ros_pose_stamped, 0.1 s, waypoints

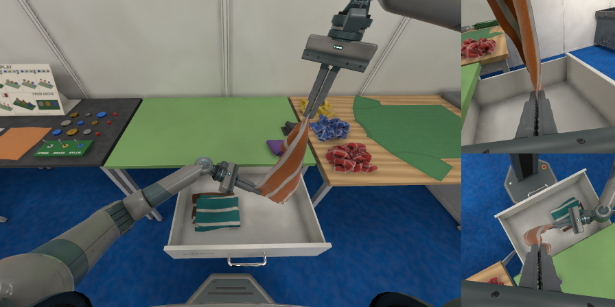R 520 -214 1201, -16 12 -98, 58 82 0, 3. L 501 -120 818, -20 -89 -40, -97 22 -1, 3. Base. Head 0 48. Camera 135 -1 1468, 67 0 -75, 0 -100 0
right_pose: {position: {x: 0.5203, y: -0.2138, z: 1.2007}, orientation: {x: -0.302, y: -0.948, z: -0.032, w: 0.092}}
right_gripper: {position: 0.0031}
left_pose: {position: {x: 0.5014, y: -0.1202, z: 0.8183}, orientation: {x: 0.521, y: -0.656, z: 0.343, w: 0.426}}
left_gripper: {position: 0.0028}
base: {forward: 0.0000, left: 0.0000, turn_left: 0.000}
head: {pan: 0.001, tilt: 0.838}

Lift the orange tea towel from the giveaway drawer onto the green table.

right_pose: {position: {x: 0.5261, y: -0.2207, z: 1.1929}, orientation: {x: -0.341, y: -0.930, z: -0.068, w: 0.120}}
right_gripper: {position: 0.0004}
left_pose: {position: {x: 0.5080, y: -0.0771, z: 0.8294}, orientation: {x: 0.535, y: -0.664, z: 0.327, w: 0.407}}
left_gripper: {position: 0.0000}
base: {forward: 0.0000, left: -0.0004, turn_left: 0.000}
head: {pan: 0.004, tilt: 0.837}
